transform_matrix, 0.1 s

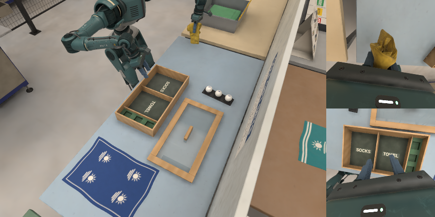R 435 -422 250, 39 15 -91, 35 -94 0, 50. L 450 235 145, 0 -18 -98, 0 -98 18, 29. Base. Camera 921 -1100 1009, -30 53 -80, 88 48 -2
right matrix: 0.851 0.351 0.391 0.435 0.319 -0.936 0.147 -0.422 0.418 0.000 -0.909 0.250; gripper: 0.050
left matrix: 1.000 0.001 0.002 0.450 0.001 -0.984 -0.175 0.235 0.002 0.175 -0.984 0.145; gripper: 0.029
base: 0.000 0.000 0.000

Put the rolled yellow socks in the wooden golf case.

left matrix: 1.000 0.001 0.002 0.450 0.001 -0.984 -0.176 0.234 0.002 0.176 -0.984 0.145; gripper: 0.028
base: 0.000 -0.003 0.000
